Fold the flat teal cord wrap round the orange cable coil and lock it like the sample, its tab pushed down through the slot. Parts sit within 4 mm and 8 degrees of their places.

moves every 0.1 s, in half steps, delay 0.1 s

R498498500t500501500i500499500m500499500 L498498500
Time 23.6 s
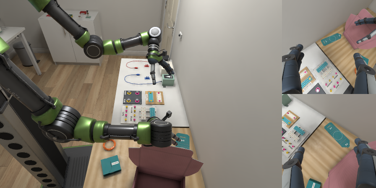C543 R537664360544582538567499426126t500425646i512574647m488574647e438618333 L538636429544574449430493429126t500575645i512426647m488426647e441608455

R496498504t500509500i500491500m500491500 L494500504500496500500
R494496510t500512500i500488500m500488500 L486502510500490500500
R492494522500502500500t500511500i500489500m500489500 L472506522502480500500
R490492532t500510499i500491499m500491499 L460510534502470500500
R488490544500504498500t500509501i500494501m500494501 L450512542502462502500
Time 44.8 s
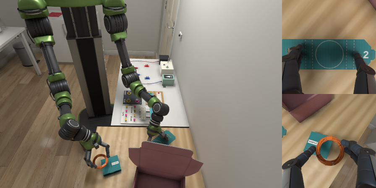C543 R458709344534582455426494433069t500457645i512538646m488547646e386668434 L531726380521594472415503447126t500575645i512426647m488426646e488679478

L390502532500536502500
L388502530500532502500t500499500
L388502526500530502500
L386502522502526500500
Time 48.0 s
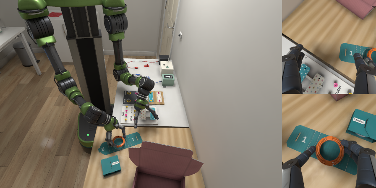C543 R477721381539582459433495426069t500457645i512538646m488547646e386679456 L518706406530582451412504452126t500575645i512426647m488427647e470690508

R502508500
R506516500
R508520500
R506518502t500502500m500496500
R502512502t500501500m500499500
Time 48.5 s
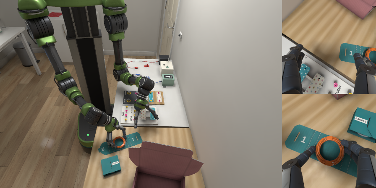C543 R478724381539582459433495426069t500457645i512538646m488547646e387679455 L518706406530582451412504452126t500575645i512426647m488427647e470690508

R500506502t500499500i500501500m500501500
Rt500498500i500503500m500502500
Rt500496500i500504500m500503500
Rt500495500i500505500m500504500
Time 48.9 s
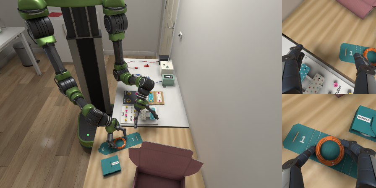C543 R479725381539582458433495426072t500455645i512540646m488549646e387679455 L518706406530582451412504452126t500575645i512426647m488427647e470690508

Rt500492500i500512500m500506500
Rt500494500m500503500
Rm500501500
Rm500499500
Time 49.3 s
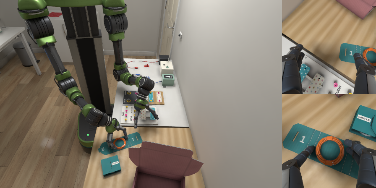C543 R479725381539582459433495426087t500448646i512550646m488553647e387679455 L518706406530582451412504452126t500575645i512426647m488427647e470690508

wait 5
R498492502
R498484502t500504500i500495500m500495500
R498474500t500512500i500487500m500488500
R498464500t500512500m500488500
